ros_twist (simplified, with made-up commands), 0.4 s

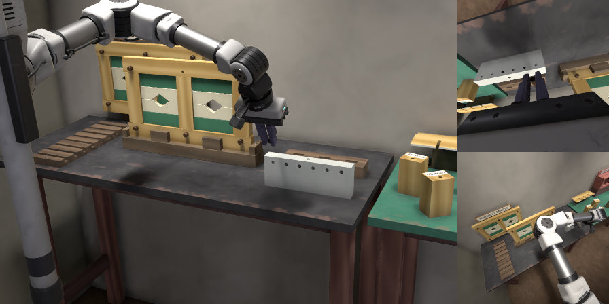R 662 -381 145, 43 0 -90, 0 100 -1, 11. Base. Camera -528 -890 630, 82 43 -37, 45 -89 -4

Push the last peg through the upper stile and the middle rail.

twist: {linear: {x: 0.054, y: 0.197, z: 0.094}, angular: {x: 0.00, y: 0.04, z: -0.01}}
gripper: {position: 0.000}
cmd_vel: {linear: {x: 0.000, y: 0.000}, angular: {z: 0.000}}
